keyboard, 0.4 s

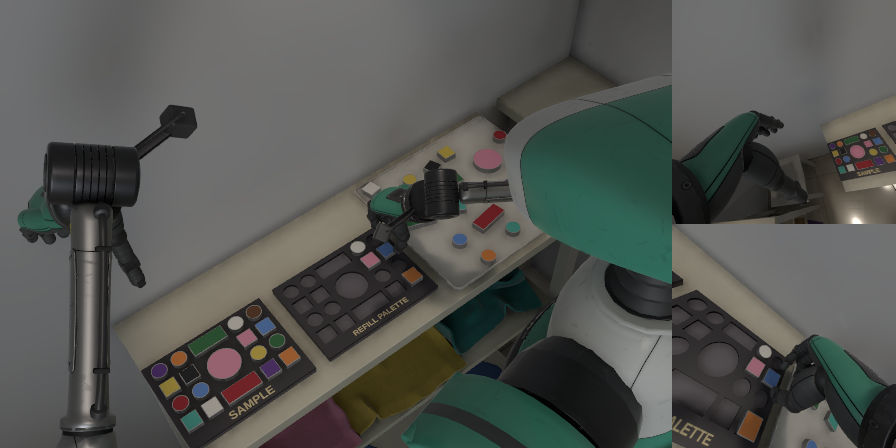R 18 1048 838, -1 100 1, -63 -1 78, 18, tips 16 24 124, 16 70 125, 7 44 68, -10 42 59, -22 40 54. L -295 627 506, 0 100 0, 74 0 -67, 96, tips 15 12 123, 21 -106 124, 4 -106 125, -13 -107 122, -28 -104 102. Base. Camera 1096, -5 77 64, 100 7 0

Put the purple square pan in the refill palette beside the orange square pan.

R> d61 r9 w20 q7 z3 index -1 0 0 middle 0 0 3 ring 0 -1 5 little 0 -1 3
